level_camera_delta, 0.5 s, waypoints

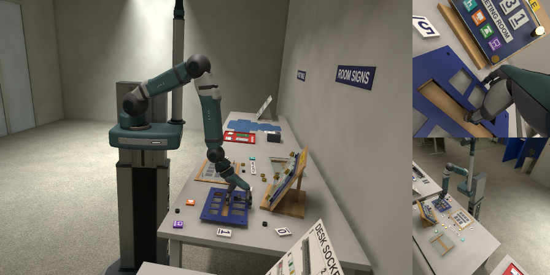R 167 582 1017, -3 99 -14, 98 0 -18, 52, tips 16 2 124, 15 93 126, 6 43 74. Base. Camera 606, 1 28 96, 100 -5 0

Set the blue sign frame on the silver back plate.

R500500500500500500480t502541494i503461495m500500494 B500500500
